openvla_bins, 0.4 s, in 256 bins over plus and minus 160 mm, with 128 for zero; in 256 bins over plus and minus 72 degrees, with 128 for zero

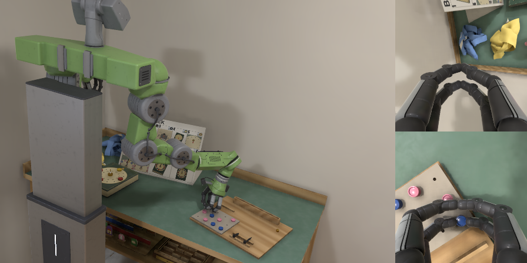R 42 348 1811, -41 88 25, -30 -38 87, 0, tips 18 -10 126, 18 2 124, -18 15 130, -18 -15 130. L -529 -219 2078, 16 63 76, -59 68 -44, 0, tips 19 4 146, 18 -5 145, -18 -5 146, -18 4 146. Base. Camera 1816, 9 -92 -37

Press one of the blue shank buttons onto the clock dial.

123 110 127 128 128 128 0 128 126 129 128 131 130 128 131 131 128 124 131 129 128 128 128 128 128 0 128 128 128 128 128 128 128 128 128 128 128 128 128 128 128
